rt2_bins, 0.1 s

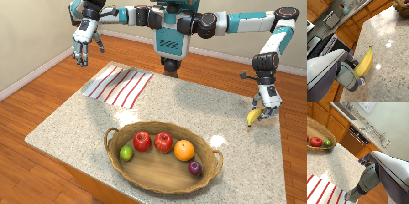R 538 -159 269, 0 0 -100, 100 0 0, 93, tips 15 -10 122, 21 103 119, 4 105 123, -13 105 119, -28 101 98. L 377 528 64, 0 0 -100, -79 -61 0, 29, tips 16 -24 121, 21 -71 123, 4 -66 122, -13 -68 119, -28 -67 108. Camera 982 309 627, -63 -29 -72, -41 91 -1

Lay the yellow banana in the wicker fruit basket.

0 128 128 128 128 128 128 0 128 128 128 128 128 128 128 128 128 128 128 128 128 128 128 139 120 132 129 128 123 216 128 128 128 128 128 128 128 128 128 128 128 128 128 128 128
